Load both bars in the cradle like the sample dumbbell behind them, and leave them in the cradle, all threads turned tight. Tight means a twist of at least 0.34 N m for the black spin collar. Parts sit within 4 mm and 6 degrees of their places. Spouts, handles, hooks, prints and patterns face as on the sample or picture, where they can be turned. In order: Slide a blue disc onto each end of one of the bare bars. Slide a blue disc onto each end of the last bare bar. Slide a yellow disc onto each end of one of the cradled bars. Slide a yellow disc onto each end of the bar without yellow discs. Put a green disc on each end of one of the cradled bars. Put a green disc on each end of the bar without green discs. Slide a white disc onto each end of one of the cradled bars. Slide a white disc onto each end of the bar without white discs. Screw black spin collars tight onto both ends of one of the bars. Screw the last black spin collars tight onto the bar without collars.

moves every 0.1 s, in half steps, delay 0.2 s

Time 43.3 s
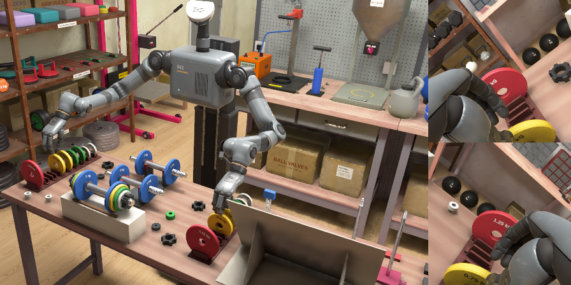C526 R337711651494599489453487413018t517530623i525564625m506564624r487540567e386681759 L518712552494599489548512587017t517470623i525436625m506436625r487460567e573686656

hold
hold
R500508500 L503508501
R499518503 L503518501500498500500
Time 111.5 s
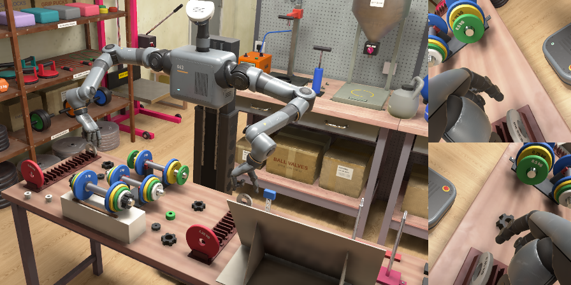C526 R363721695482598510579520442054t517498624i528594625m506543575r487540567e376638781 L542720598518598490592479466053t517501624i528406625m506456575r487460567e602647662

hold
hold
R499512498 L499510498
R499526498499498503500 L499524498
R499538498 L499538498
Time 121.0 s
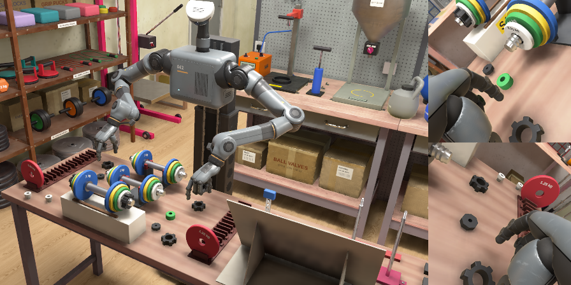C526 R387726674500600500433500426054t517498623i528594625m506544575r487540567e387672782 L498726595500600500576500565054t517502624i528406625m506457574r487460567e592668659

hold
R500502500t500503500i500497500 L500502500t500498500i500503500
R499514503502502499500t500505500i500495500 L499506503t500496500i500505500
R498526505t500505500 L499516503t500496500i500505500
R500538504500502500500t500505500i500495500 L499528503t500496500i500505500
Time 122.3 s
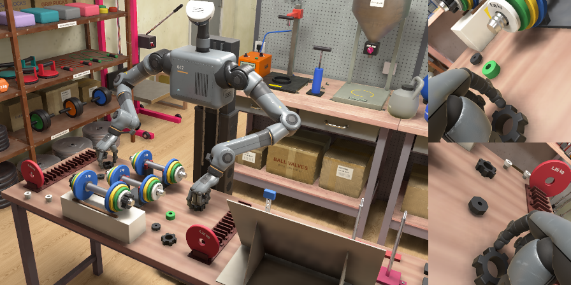C526 R387739675500600500431500427039t517509624i527584625m506544575r487540567e389676781 L498739596500600500576500565038t517492624i527418625m506456574r487460566e589675662

hold
Rt500502500i500497500 Lt500499500i500503500
R500500500t500507500i499492500 L500500500t500492500i499510500
R500502500t500511500i499488500 L500502500t500489500i499512500
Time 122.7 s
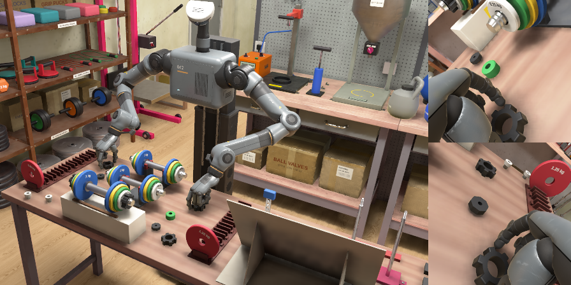C526 R387739675500600500431500427040t517508624i527585625m506544575r487540567e390676781 L498739596500600500576500565040t517492624i527416625m506457575r487460567e589675662

Rt500510500i499488500 Lt500490500i499512500
Rt500508500i499489500 Lt500492500i500506500
Rt500503500i500499500 Lt500503500i500502500
Rt501503499i500494498m500500499r500500499 Lt500497499i499508498m500500499r500500499
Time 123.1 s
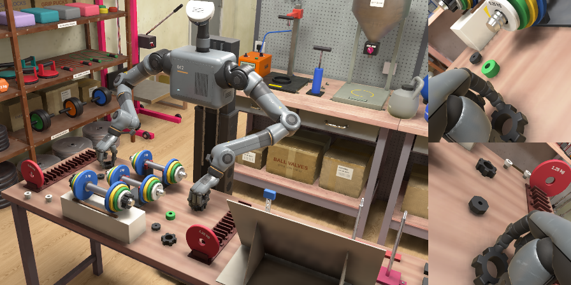C526 R387739675500600500431500427025t516517624i526573625m506544575r487540567e390676781 L498739596500600500576500565024t517483624i526428625m506457575r487460567e589675662

Rt502510498i499488496m500500497r500500497 Lt501489498i499514496m500500497r500500497
Rt501507499i499490498 Lt502482497i499517495
Rt501508499m500500497r500500497 Lt502482497i499515496m500500497r500500497
Rm500500497r500500497 Lt503480496i499518495m500500497r500500497
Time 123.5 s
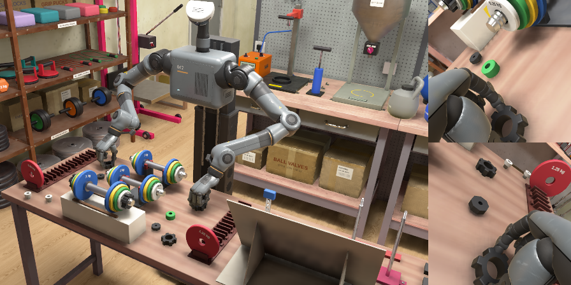C526 R387739675500600500431500427024t516517623i526570624m506544573r487540565e390676781 L498739596500600500576500565023t516484624i526431624m506456573r487460565e589675662

Rm500500497r500500497 Lm500500497r500500497
R500498500m500500497r500500497 L500498500t503487498i499513497m500500497r500500497
R500486500 L500486500t502492499i499509498m500500497r500500497
R500472500m500500497r500501497 L500472500502500499500m500500497
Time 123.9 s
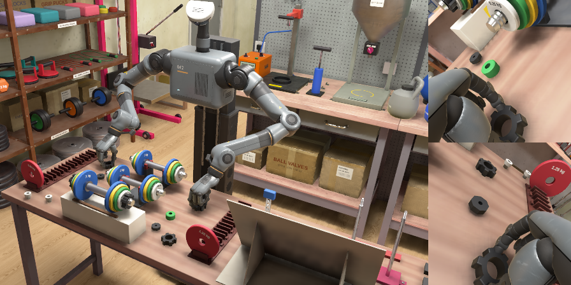C526 R387739675500600500431500427024t516517623i526570625m506544570r487540561e390676781 L498739596500600500576500565022t516482623i526430625m506456569r487460561e589675662

R500460500500502496500 L501460502504496500500t502492499m500500497r500499498
R502456499501506490500m500500497r500501498 L499454503509492500500m500500497
R505464497501510481500 L498464505518486499500
R507474496502512474500m500501498r500501499 L497476506525480500500t502491499m500499498r500499499
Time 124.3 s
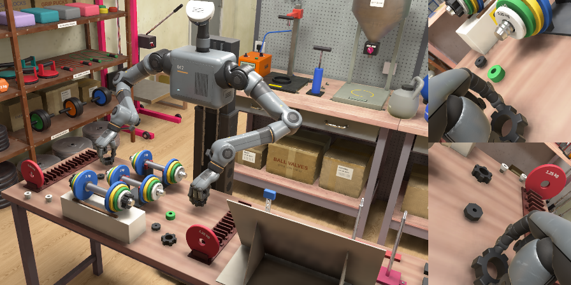C526 R387732675502600500431502428024t516517623i526570625m506544567r487541558e388674782 L498732596500600502574499567023t516483623i526430625m506456565r487459558e590673661

R509484495501516470500e493494492 L498488508527476499500
R510490494501518470500 L498492508527476499500
R509494495500516468500 L498496508529476498500
R509496495502516467500 L498496508530476500500
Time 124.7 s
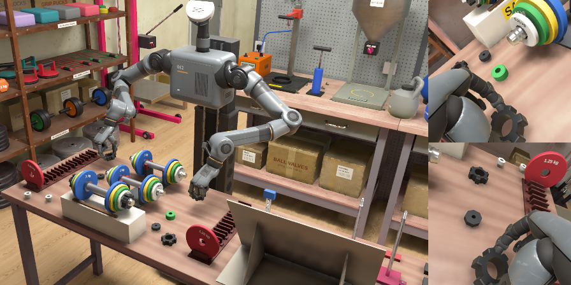C526 R389727674522598500425517436024t516517623i526570625m506545564r486542557e387672781 L497728598498598520563486576024t516483623i526430625m506455563r487458557e589671658

R509496495503516469500 L499496510530476500500
R510496494501518470500 L499496510529476498500
R511498496500518468500 L499498510527476499500
R510498497500516468500 L498498508527476499500
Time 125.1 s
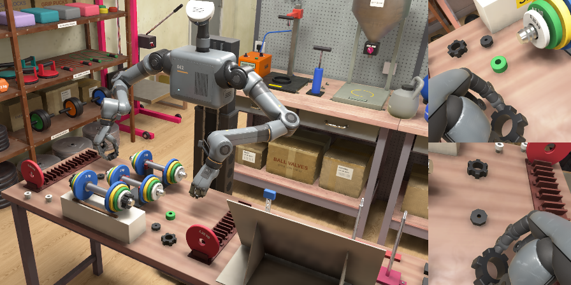C526 R392726672545589497424536445024t516517623i526570625m506545564r486542557e387674780 L496727601493591540548468582024t517483623i526430625m506455563r487458557e586672655

R510498497500516468500 L499496510529476498500
R510498497503516469500 L499498510529476498500
R511498496503516469500 L500498509527476499500
R511498496500518468500 L500498509527476499500
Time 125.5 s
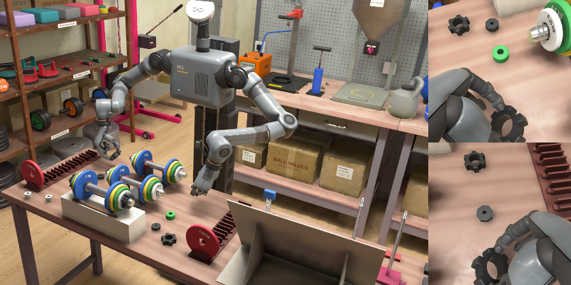C526 R395725671564576490429554455024t516517623i526570625m506545564r486542557e389676779 L496726604485581556532451581024t517483623i526430625m506455563r487458557e584674654

R512500498500518468500 L501498511527476499500
R512500498502516467500 L500498512527476499500
R512498498502516467500 L500498512530476500500
R511500496501516470500 L500498512530476500500
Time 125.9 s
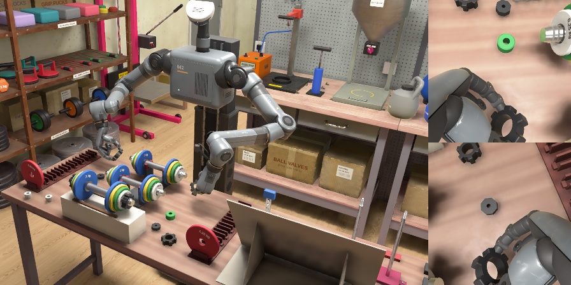C526 R399724670579558482440571465024t516517623i526570625m506545564r486542557e391679779 L495725607473569568518435573024t517483623i526430625m506455563r487458557e582675653

R514500497501516470500 L501500511527476499500
R514500497500518468500 L501500511527476499500
R514500497500518468500 L501500513529476498500
R512502498501516470500 L501500513529476498500
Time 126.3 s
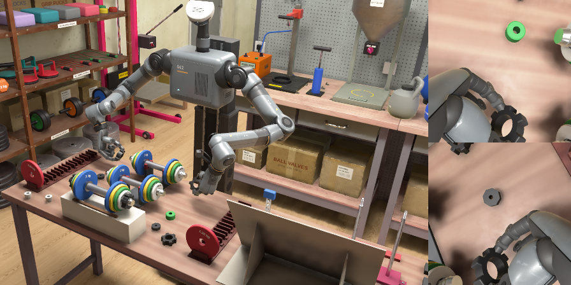C526 R402723669588538472455585472024t516517623i526570625m506545564r486542557e394683779 L495725609460553574505420560024t517483623i526430625m506455563r487458557e581677654

R515502498502516467500 L501498513528476501500
R515502498502516467500 L501498513528476501500
R514502497502516471500 L501500513529476498500
R512502498500514475500 L501500513529476498500
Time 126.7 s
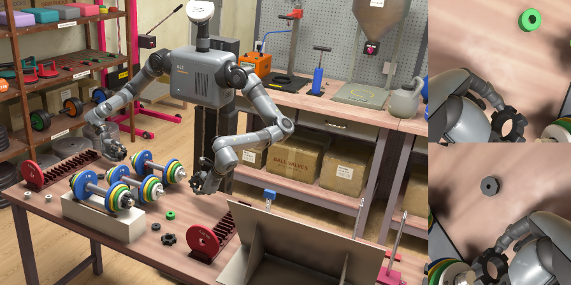C526 R405723668591516461474594478024t516517623i526570625m506545564r486542557e399687780 L494724612446537575495409541024t517483623i526430625m506455563r487458557e581679655

R509500500501510481500 L499500514527476499500
R506500499500506488500 L499500514528476501500
L501500513528476501500
L501500513527476499500
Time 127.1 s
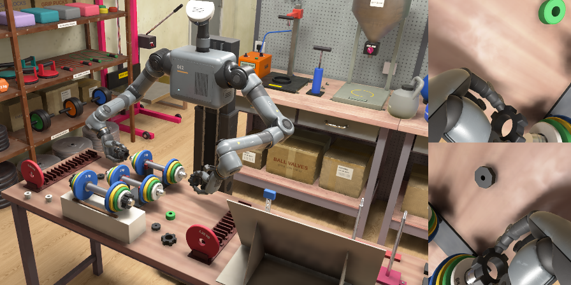C526 R407723667588501453488597480024t516517623i526570625m506545564r486542557e403689781 L494723615432522570489403520024t517483623i526430625m506455563r487458557e581680658

L502500515529476498500
L500498516528476501500
L499498514525478500500
L501498513522480499500
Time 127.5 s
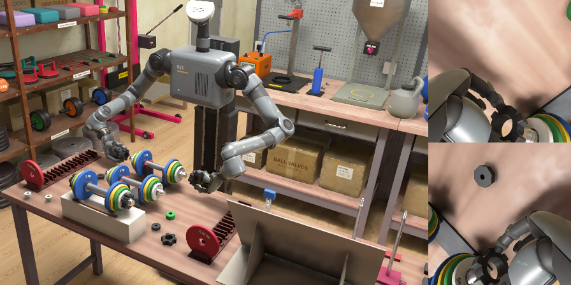C526 R407723667588500452489597480024t516517623i526570625m506545564r486542557e403690780 L494723618420508560487401496024t517483623i526430625m506455563r487458557e583682662

L500500509518486499500
L499500507512492500500
L499500503504496500500
hold
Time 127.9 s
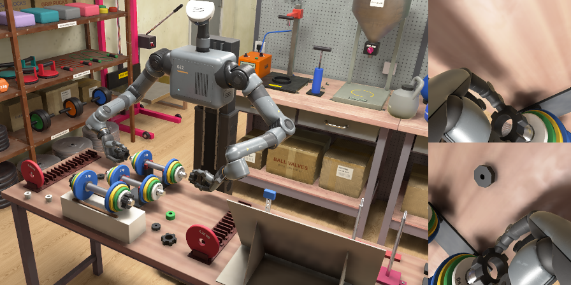C526 R407723667588500452489597480024t516517623i526570625m506545564r486542557e403690780 L493723620413500549488403480024t517483623i526430625m506455563r487458557e584683666

L500500500500500500500
hold
R502500499
R505502497 L495502503
R510504494499500498500 L490504508500498500500
R518506488 L483508511
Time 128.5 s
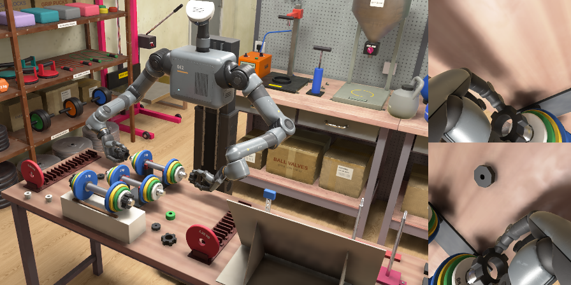C526 R407723667588500452489597480024t516517623i526570625m506545564r486542557e403690780 L493723620412500548488403479024t517483623i526430625m506455563r487458557e584684667

R523508485 L480510513499496498500
R522504486 L481508511
R519500489 L483504510
R516500491 L484500509
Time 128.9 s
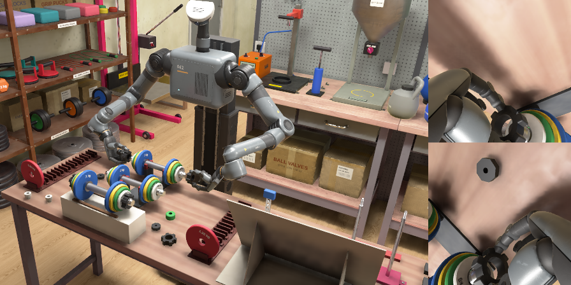C526 R411724665588499452490597480024t516517623i526570625m506545564r486542557e404691779 L490724622412500547488403479024t517483623i526430625m506455563r487458557e584685668

R516500491 L484498509
R514500492 L486500508
R510500494 L490500506
R505500497t502508499m500500499
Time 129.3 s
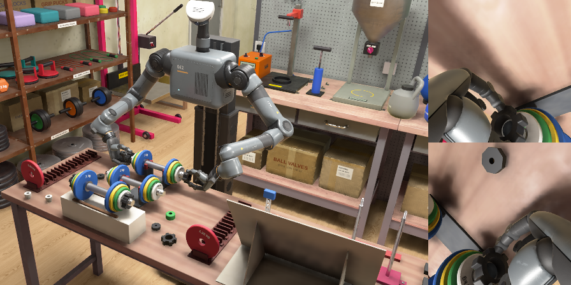C526 R415724663588499452490597480024t516517623i526570625m506545564r486542557e405692778 L486725624411501546488403479024t517483623i526430625m506455563r487458557e583686668

hold
hold
Rt502508499 L500500500t503491499r500499499
hold
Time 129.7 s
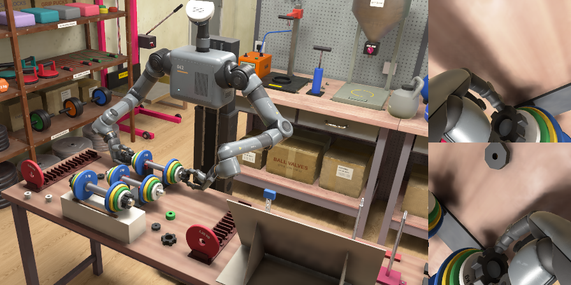C526 R416724662588499452490597480024t516517623i526570625m506545564r486542557e405692778 L485725625411501546488403479024t517483623i526430625m506455563r487458557e582686668

hold
L497500502
L495500503
L495500503t502490499i499510498
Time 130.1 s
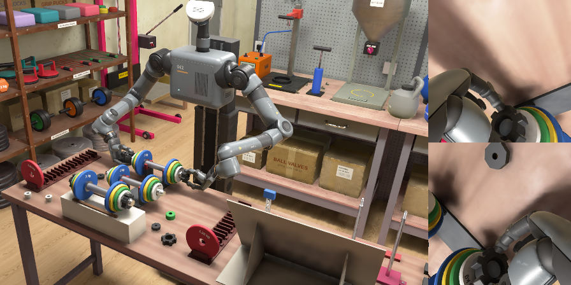C526 R416724662588499452490597480024t516517623i526570625m506545563r486542557e405692778 L485725625411501546488403479024t517483623i526430625m506455563r486457556e582686668

R502500499 Lt502488498i499512497
R500500500t502510499i499490498 L500500500t502486498i499514497
Rt502511499i499489498 Lt502485498
hold
Li499514496
hold
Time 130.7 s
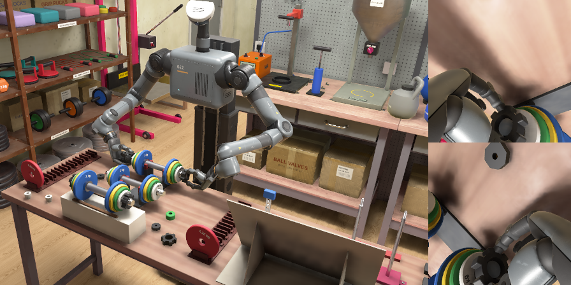C526 R416724662588499452490597480024t516517623i526570625m506545563r486542557e405692778 L484725625411501546488403479024t517483624i526431625m506455563r486457556e582686668

hold
R502500499510500494500t502508499i499492498 L499500498490500506500
R502498499521500488500 L497500499479500512500
R503498501528500484500 L497500499472500516500
R503498501531500482500 L497500499469500518500t503483497i499516496
R502498499531500482500t502510499i499490498 L497502499468498520500t503481497i499518495
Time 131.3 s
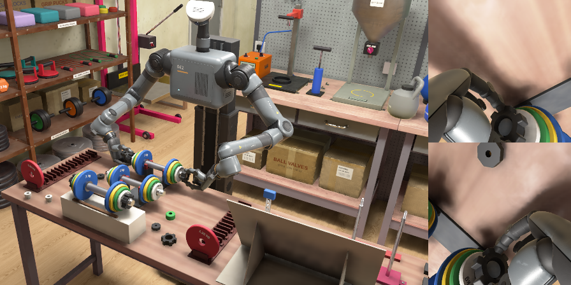C526 R416724662588499452496599490024t516517623i526570625m506545563r486542557e404692776 L484725625411501546493401489023t517483624i526431625m506455563r486457556e583687670

R502498499531500482500t502512498i499488497 L497500499468498520500t503480496
R503498501531500482500t502514498i499486497 L497500499469500518500
R503498498531498485500t502516498i498484496 L497500499470500517500
R503498498520498491500t502517497i498483495 L498500501481498511500t504482497
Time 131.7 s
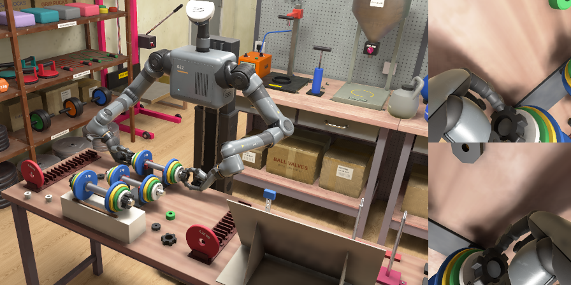C526 R416724662587499451509599514024t517518623i526570625m506545563r486542557e399691771 L484725625411500546507401513023t516483623i526431625m506455563r486457556e585688677

Rt503518497i499482495
hold
L498500501
R503500501t503513498i499486496 Lt503486498i499514496
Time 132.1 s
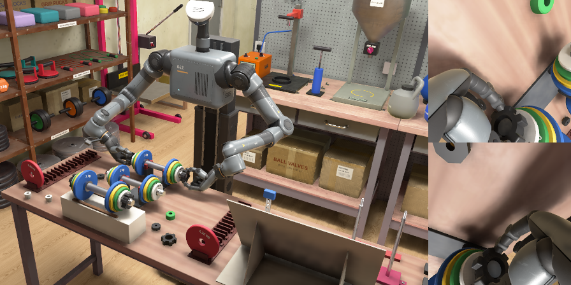C526 R416724662587500451515595526023t516518623i526570625m506545563r486542557e397690767 L484725625411500546513404525023t516483623i526431625m506455563r486457556e586689682

R501502502t501505499i500495499 L500502500t501495500i500505499
Rt500499500i500501500 Lt500501500i500499500
Rt500499500 Lt500501500
R498498501t500499500i500502500 L500498500t500501500i500498500
R498496501t500499500i500503500 L501496502t500502500i500497500
R499494498t500495500i501507500m500500502r500499502 L501494502t501505500i501492500m500500502r500501502
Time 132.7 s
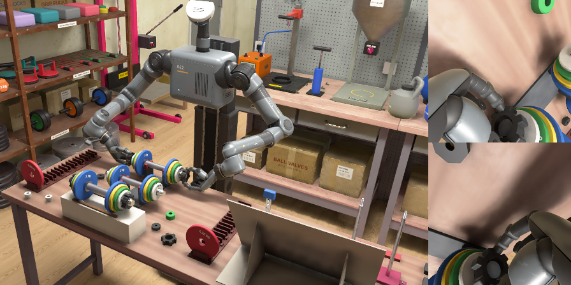C526 R416724662588500452515596525026t516515623i526571625m506545563r486542557e397690767 L484726625411500546513404525026t516485624i526430625m506455563r486457556e586689682

R499492498t500490500i501514499m500499506r500499505 L501492502t501510500i501485500m500500506r500501505
R498492501496500500500t501492500i501511500m500498507r500498506 L501490502503502498500t501507500i502484499m500502507r500501505
R502490508485500506500t501496500m500499507r500499506 L497486495514502492500t501503500i501493500m500501507r500501505
R509488516476500514500t501500500i500501500m500500505r500499505 L491478484524500486500i500499500m500500506r500501505
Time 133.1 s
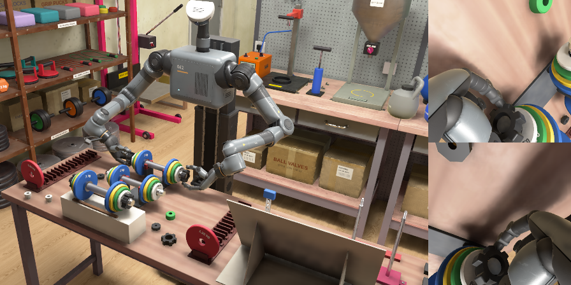C526 R416722662588499452514596525038t516509623i527582625m506544567r487541560e396690767 L484724625411500546513404524039t517492624i527417625m506456567r487458559e586689682

R515486526469500518500m500501504 L487468477531500482500t500499500i500503500r500501505
R517482530469502518500r500500502 L487458477533502482500
R517472530470502517500 L490448485531502482500m500500501
R515466526476500514500i500499500 L496446497530500483500i500503500
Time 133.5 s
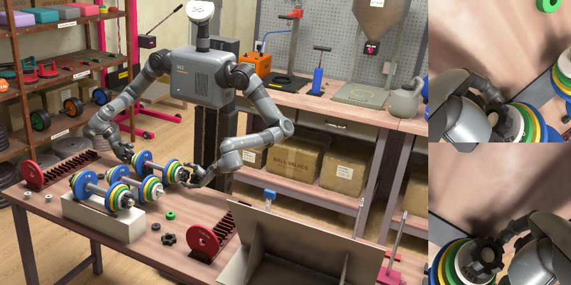C526 R418720666588499452504600506041t517507623i527586625m506544574r487540566e399690775 L482718622411500546503400505042t517493624i527413625m506456574r487459566e585687674

R510462513485500506500 L507454517521500488500
R501458497494500501500i500497500 L518468536510502494500i500504501
R493460483i500496500 L524492546
R486468471 L524512546
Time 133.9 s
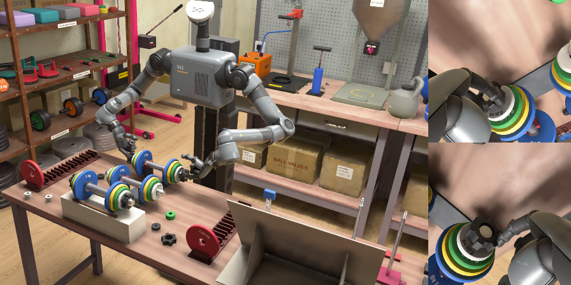C526 R421713670587499451497600492042t517507623i527587625m506544575r487540567e404688785 L482708622411501546492401487040t517493624i527417625m506456575r487459566e584683665

R482482464 L518532536i500498500
R480494461 L509546525
R483508461i500500501 L498554505i500497499
R485520465i500501501 L488552486502500499500
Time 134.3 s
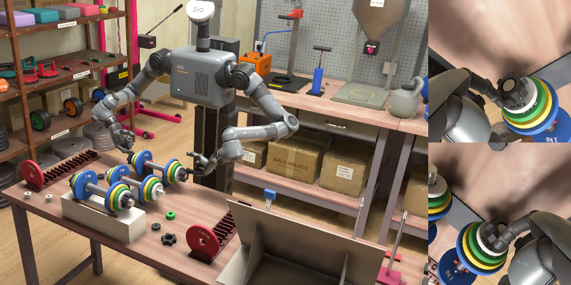C526 R418707664588499452497600492040t517507623i527583625m506544575r487540567e400688780 L486712631411501547492401486039t517493624i527418626m506456575r487459566e589682672

R487532473 L478538469i501496499
R492540482i500502500 L474520457
R500542496 L473498456i500498500
R507540508 L475478459
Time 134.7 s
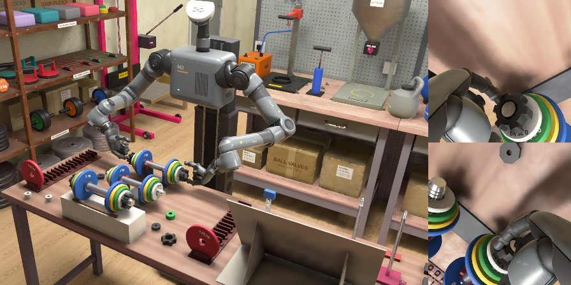C526 R415712658588499452497600491039t517508623i527583626m506544575r487540567e398689773 L484721628412500547492401485040t517492624i527414624m506456575r487459566e586685671

R513536520i500502499 L483460473
R518528529i500502499 L491450489i500501501
R521514534i500503499 L502448508i500502501
R521502538i500502500 L512454525i500504501
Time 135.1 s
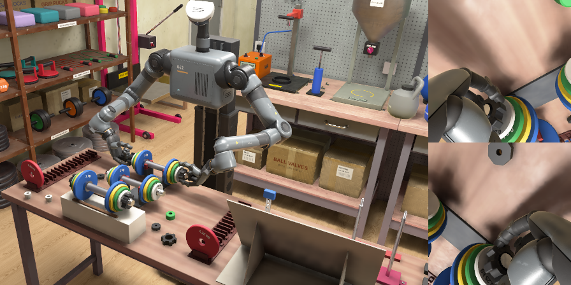C526 R417720660587499452497600491040t517508623i527584625m506544575r487540567e401691774 L479715620411501546492401485042t517493624i527412625m506456575r487459566e580685664

R520486537 L521470541i500505500
R519476530 L525488550
R514472522 L523508545
R507472512i500499500 L515520535
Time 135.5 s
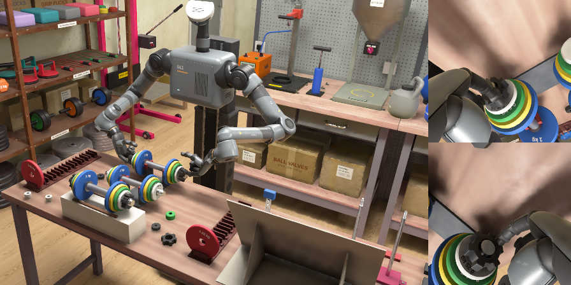C526 R421719667587499451497600491042t517508623i527587625m506544575r487540567e404690781 L482707626411501546492401486039t517493624i527417625m506456575r487459566e585683666

R502476503i500498500 L509522520i500498500
R499482498 L504520511
R499490498i500497500 Li500497500
L501504502
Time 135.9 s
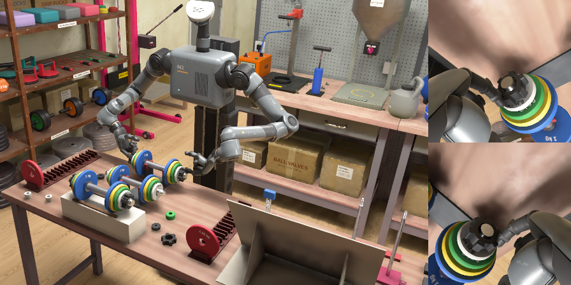C526 R423714669587499451497600492042t517507623i527587625m506544575r487540567e404688785 L485711632411501546492401486039t517493624i527417625m506456575r487459566e589682672

Ri500496500 Li500497499
hold
hold
Li500497500
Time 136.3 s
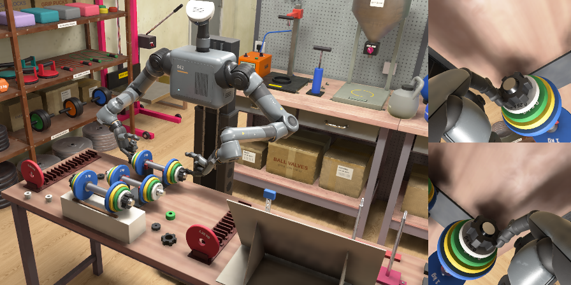C526 R423713669588499452497600492041t517507623i527586625m506544575r487540567e404688785 L485712633411501547492401485040t517492624i527416625m506456575r487459566e589682673

hold
L501502497
Ri500497501
hold
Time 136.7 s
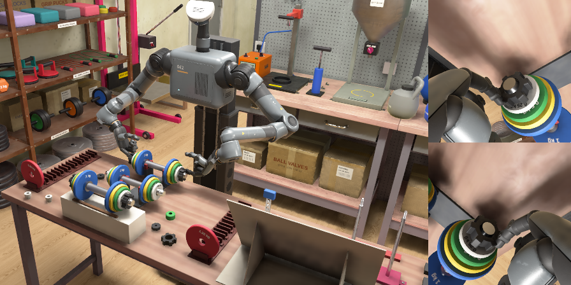C526 R423713669587499452497600492041t517507623i527585625m506544575r487540567e404688785 L485712633412501547492401485040t517493624i527414625m506456575r487459566e589682673

hold
hold
hold
R498492497 L500506500498498501500
